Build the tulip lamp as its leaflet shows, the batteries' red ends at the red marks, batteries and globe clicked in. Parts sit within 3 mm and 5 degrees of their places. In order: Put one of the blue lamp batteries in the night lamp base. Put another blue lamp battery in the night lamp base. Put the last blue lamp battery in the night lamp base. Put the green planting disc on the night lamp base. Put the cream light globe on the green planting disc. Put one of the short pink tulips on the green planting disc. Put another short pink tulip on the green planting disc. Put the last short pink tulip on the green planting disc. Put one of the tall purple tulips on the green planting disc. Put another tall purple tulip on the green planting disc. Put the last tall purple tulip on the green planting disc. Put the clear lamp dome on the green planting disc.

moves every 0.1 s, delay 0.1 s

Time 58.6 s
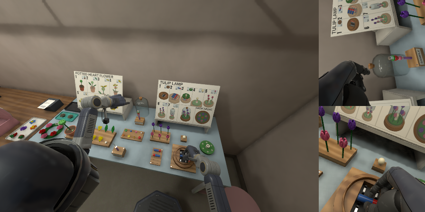C545 R541683315466594507520500598002t515533624i516554626m506545563r490543556l478542551e550635207 L433629380474577558409500459072t515512623i516395624m506456575r490460566l478461560e415623275

R499511498
R499512498
R499511498
R499510498499500500500
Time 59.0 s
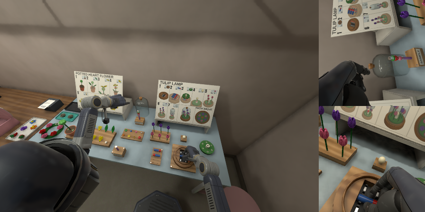C545 R541685316466594508521499598003t515531624i516553625m506545563r490543556l478542551e550635208 L433629380474577558409500459072t515512623i516395624m506456575r490460566l478461560e415623276

hold
hold
R500505498t502520494i504482492
R501501498t500501500i500501500
R501501498t500498500i500501500
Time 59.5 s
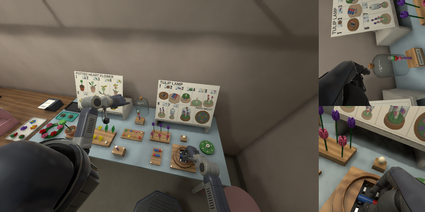C545 R541685315466594508521500598003t515531624i516553625m506545563r490543556l478542551e550635208 L433629380474577558409500459072t515512623i516395624m506456575r490460566l478461560e415623275

Rt500497500i500503500
Rt500497500i500503500
R500499498t500495500i499510500m500500502r500499502l500500501
R500493499t500498500i499510500m500497504r500497503l501497503
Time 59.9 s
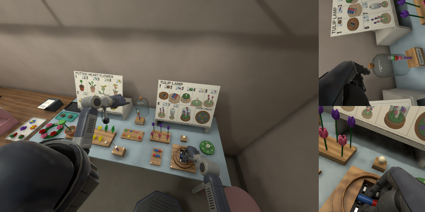C545 R541685315466594507521500598009t515527624i516557625m506545563r490543556l478542551e550635207 L433629380474577558409500459072t515512623i516395624m506456575r490460566l478461560e415623275

R500485499t500502500i499507500m500500505r500498506l500499503
R496479500m500498505r500499504l501498505
R489476502m500500507r500500503l501499504
R476476505t500502500m500500505r500500502l501499504
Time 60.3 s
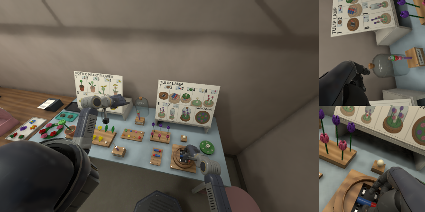C545 R540678315466594507521500598012t515527625i515565625m506543568r490540561l478540556e550635208 L433629380474577558409500459072t515512623i516395624m506456575r490460566l478461560e415623275

R463480507m500501504r500500502
R456487509r500500502
R453494509m500500502r500500502l500500501
R453500509r500500502
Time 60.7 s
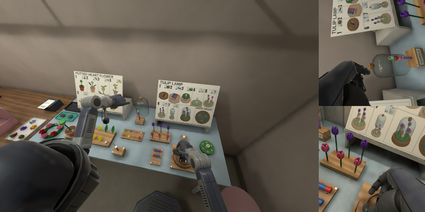C545 R523671319466594507520500598011t515529625i515565625m506544573r490540564l479539559e554636215 L433629380474577558409500459072t515512623i516395624m506456575r490460566l478461560e415623275

R454505509r500500502
R457513508
R461519507
R473523505
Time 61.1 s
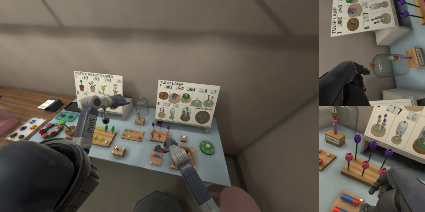C545 R503675323466594507520500598010t515529625i515565625m506543574r490540566l479539559e555636227 L433629380474577558409500459072t515512623i516395624m506456575r490460566l478461560e415623275

R486524502
R495521500
R500516499
R501508499
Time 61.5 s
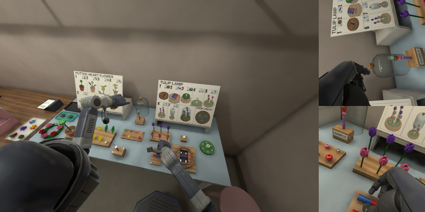C545 R497685325466594507520500598010t515529625i515565625m506543574r490540566l479539559e554635230 L434629380474577558409500459072t515512623i516395624m506456575r490460566l478461560e415623275

hold
hold
hold
hold
R502499499
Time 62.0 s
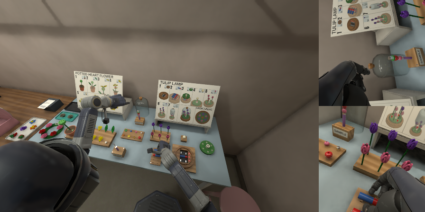C545 R497686325466594507520500598010t515529625i515565625m506543574r490540566l479539559e554635230 L433629380474577558409500459072t515512623i516395624m506456575r490460566l478461560e415623275

hold
hold
hold
R500500498t500505500i500495500
R499501498
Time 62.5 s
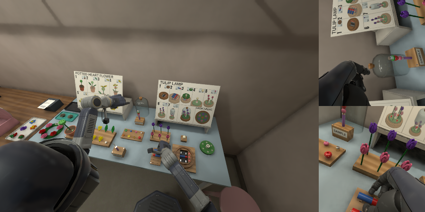C545 R497686325466594507520500598009t515529625i515565626m506543574r490540566l479539559e554635230 L433629380474577558409500459072t515512623i516395624m506456575r490460566l478461560e415623275

Rt500505500i501494500
Rt500505500i501494500
Rt500505500i500499500
Rt500501499i500497499
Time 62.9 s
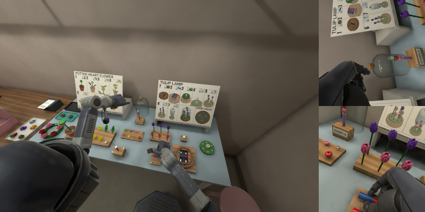C545 R497686325466594507520500598003t515534625i516560626m506543574r490540566l479539559e554635230 L433629380474577558409500459072t515512623i516395624m506456575r490460566l478461560e415623275

R500499499t500506497i501492497m500500499r500500499
Rt500511496i502486495m500500497r500500497l501501498
Rt501514495i503484494
Rm500500497r500500497l501500497
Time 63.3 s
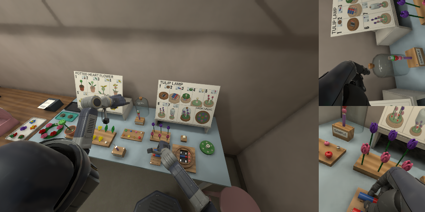C545 R497686325466594507520500598001t515535624i516559625m507544572r490540564l479540558e554635230 L433629380474577558409500459072t515512623i516395624m506456575r490460566l478461560e415623275

R501498498m500500497r500500497l500500498
R501496498m500500497l500500498
R504487497499500500500m500500497r500500497l500500498
R509476496498500500500m500500497r500500497l500501498
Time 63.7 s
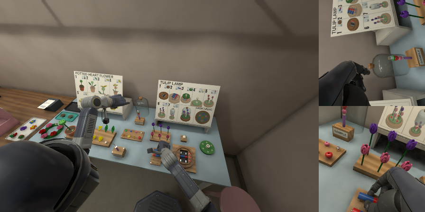C545 R498684324466594506520501598001t515535624i516559625m507544569r490540561l479540555e554636229 L433629380474577558409500459072t515512623i516395624m506456575r490460566l478461560e415623275

R521472492495500501500
R534473487492500501500i502486495m500500497r500501497l500501498
R542477484491499502500
R546484482490499502500m500500497l500501498
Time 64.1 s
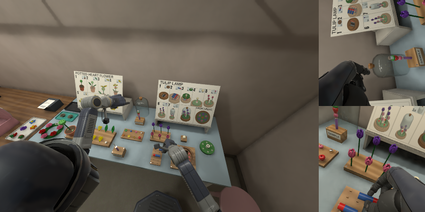C545 R511672319464593497520511597001t515536624i517559625m507544565r490541558l479541553e555636223 L433629380474577558409500459072t515512623i516395624m506456575r490460566l478461560e415623275

R549491481489500502500
R549497482489500502500t502513496m500501498r499501499
R547506483490499502500
R542513484492499501500
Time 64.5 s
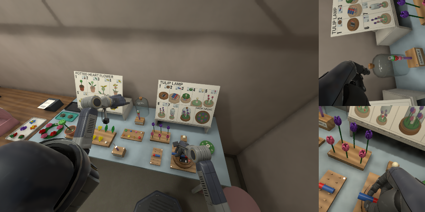C545 R531671311461591483519526595001t515535624i517559625m507545563r490542556l478542552e553636219 L433629380474577558409500459072t515512623i516395624m506456575r490460566l478461560e415623275

R529519488494500501500r500502499l500500499
R516519493496500501500
R507512497
hold
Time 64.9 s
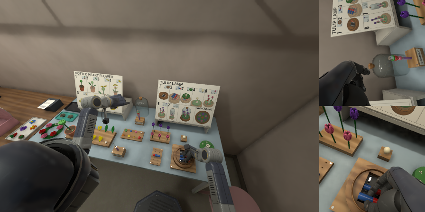C545 R539678307460589477518533593001t515535624i517559625m507545563r490543556l478542551e552636218 L433629380474577558409500459072t515512623i516395624m506456575r490460566l478461560e415623275

hold
hold
R501503499
R501507500
R501509501500501499500
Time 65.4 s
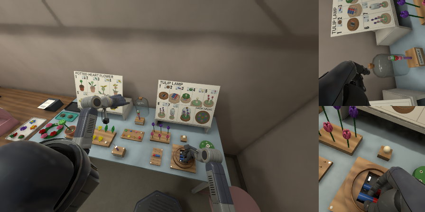C545 R540680308460589477519533593001t515535624i517559625m507545563r490543556l478542551e552636218 L433629380474577558409500459072t515512623i516395624m506456575r490460566l478461560e415623275

R501508501
R501505500
hold
hold
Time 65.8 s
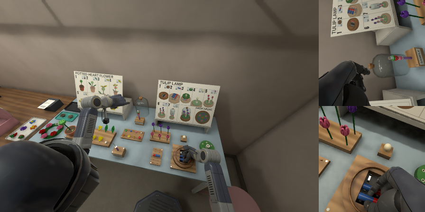C545 R540682308461589477520532593001t516535624i517558625m507545563r490543556l478542551e553636218 L433629380474577558409500459072t515512623i516395624m506456575r490460566l478461560e415623275

R501500498
hold
hold
R501501498
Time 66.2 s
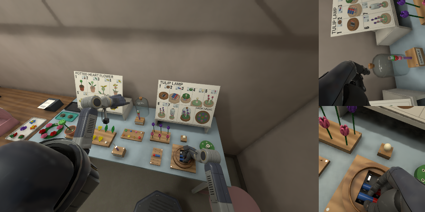C545 R540682308461589477520532593001t516536624i517559625m507545563r490543556l478542551e553636218 L433629380474577558409500459072t515512623i516395624m506456575r490460566l478461560e415623275

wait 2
R501500498t501507498i500493498
Rt499500500i500499500
Rt500498500i500501500
Rt500497500i500503500
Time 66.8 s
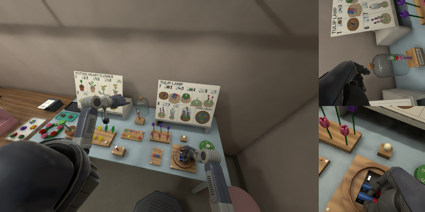C545 R540682308461589477520532593001t516535624i516559626m507545563r490543556l478542551e553636217 L433629380474577558409500459072t515512623i516395624m506456575r490460566l478461560e415623275

hold
R500499498
R500497498503501499500t500496501
R500495498507503498500i500502500
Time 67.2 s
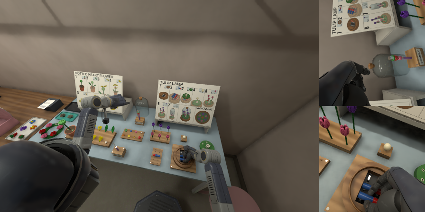C545 R540682308461590479520531593003t516535623i517561625m507545563r490543556l478542551e552636216 L433629380474577558409500459072t515512623i516395624m506456575r490460566l478461560e415623275

R500494497509503498500t500495501i500502500
R500494497508503498500t499497500i500501500m500500501r500499501l500500501
R500496498505502498500t499499500i499500500m500499505r500498504l500499504
Ri499500500m500498507r500499503l501497504
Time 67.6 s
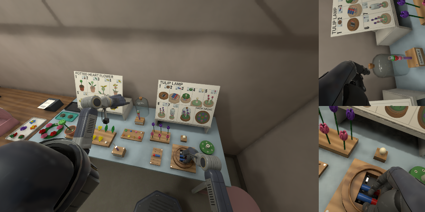C545 R540680308464593490525520595008t516530624i516563625m507545564r490542557l478541552e551635210 L433629380474577558409500459072t515512623i516395624m506456575r490460566l478461560e415623275

Rm500499507r500498506l501499504
Rm500500503r500499504
R501499499m500500502r500500504l500500502
Rm499500502r500500503l500500502
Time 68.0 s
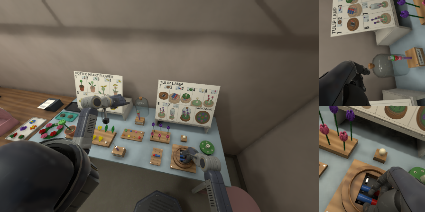C545 R540680308464593490525520595007t515531624i516563625m507543570r490541562l478540556e550635210 L433629380474577558409500459072t515512623i516395624m506456575r490460566l478461560e415623275

Rt500505500i500496500m499500504r500499504l501499504
hold
Ri500495500
Rt499504500i500495500
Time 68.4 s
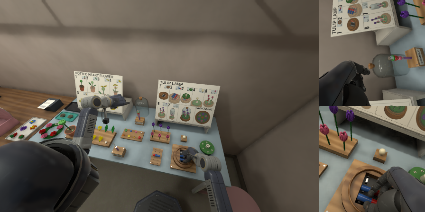C545 R540680308464593490525520595001t515535624i516559625m506543574r490540566l479539560e551635210 L433629380474577558409500459072t515512623i516395624m506456575r490460566l478461560e415623275

Rt499504500i500495500
Rt500504500i501495500
Rt500504500i501495500
Rt500504500
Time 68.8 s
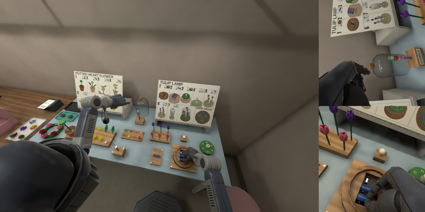C545 R540680308464593490525520595000t515539624i517554626m506543574r490540566l479539560e551635210 L433629380474577558409500459072t515512623i516395624m506456575r490460566l478461560e415623275

R500500499t500501499
Rt501511497i502488496m500500499r500500498l500500499
Rt502523490i504476489m501500497r500500497l500500497
R501500499t503526489i505473487r500500497l501500497
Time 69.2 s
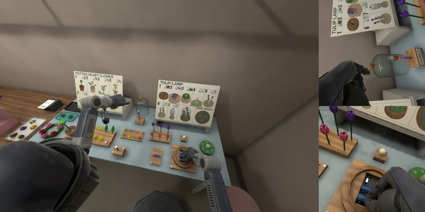C545 R540680308464593490525520595000t515541624i517550625m506543573r490540565l479539559e551635210 L433629380474577558409500459072t515512623i516395624m506456575r490460566l478461560e415623275

Rt502517493i503483492m500500497r500500497
Rt502507497i501493497m500500497r500500497l501501497
R500502499t502502499i501499500m500500497r500500497
R500507499i501498499m500500497r500500497
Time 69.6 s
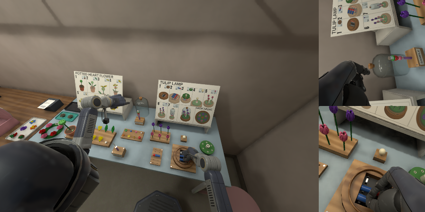C545 R540680308464593490525520595000t514541624i517551625m506543569r490540561l479540555e551635210 L433629380474577558409500459072t515512623i516395624m506456575r490460566l478461560e415623275

R499511498t501503499i501496499m500500497r500501498l500501499
R499512497t501508497i501492497m500500499r499502500
R499511497t502508498i501494498m500500501l500500501
Rt502512496i501491496m500500502
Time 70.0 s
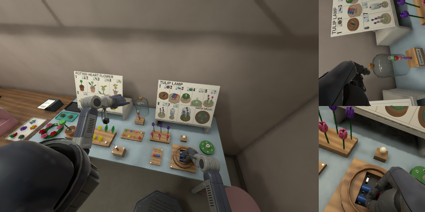C545 R540683309464593491525519595000t514540624i518550625m506543567r490541560l479541554e551635210 L433629380474577558409500459072t515512623i516395624m506456575r490460566l478461560e415623275

Rt502513496i502489496r500500501
Rt502515495i502488495
Rt502516495i502486494
R498504497t501514496i499488495
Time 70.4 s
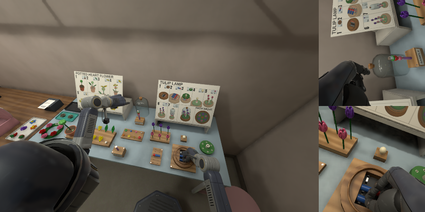C545 R540683309464593491525519595000t515540624i522548625m506543569r490541561l479540555e551635210 L433629380474577558409500459072t515512623i516395624m506456575r490460566l478461560e415623275

R498498497t500504498i496498498m500500502r500500502l500500502
R496489498500499499500t500492500i493511501m500500505
R493479499500499498500t503487500i498515500m500500505r500500502
R482474501502499496500i498514501r500500502l500500502
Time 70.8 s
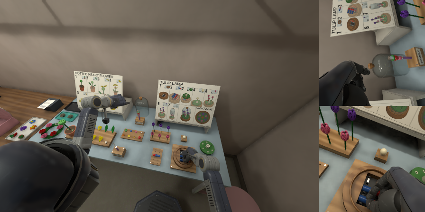C545 R538678308465593490525519595000t514536624i517556625m506543573r490541563l479540557e551635210 L433629380474577558409500459072t515512623i516395624m506456575r490460566l478461560e415623275

R468476504503499493500i498509500r500500502
R457482506503498491500
R452490508503498489500r500499501
R451497508503498489500r500499501l500499501
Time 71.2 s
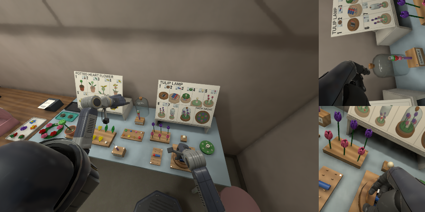C545 R521671312478597494525512596010t515529624i515565625m506543574r490541565l478540559e554636218 L433629380474577558409500459072t515512623i516395624m506456575r490460566l478461560e415623275

R451502507504497489500
R453509506504497490500
R456516506503498491500l501500500
R465521505503499493500
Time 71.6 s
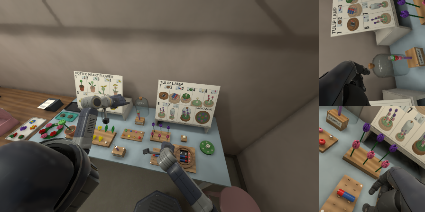C545 R501675315495600498522503598011t516528624i515565625m506543574r490540566l478539559e553635235 L433629380474577558409500459072t515512623i516395624m506456575r490460566l478461560e415623275

R479524502502499495500
R491523500501499498500
R498519499
R500512499
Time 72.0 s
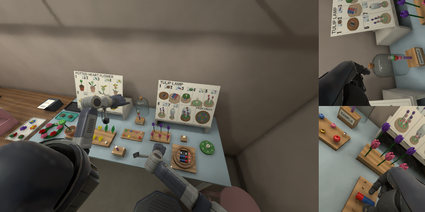C545 R495685316499600500521500598011t516528624i515565625m506543574r490540566l479539559e551634239 L434629380474577558409500459072t515512623i516395624m506456575r490460566l478461560e416623275

hold
hold
hold
R501500499
R501501499t499504500i500496500
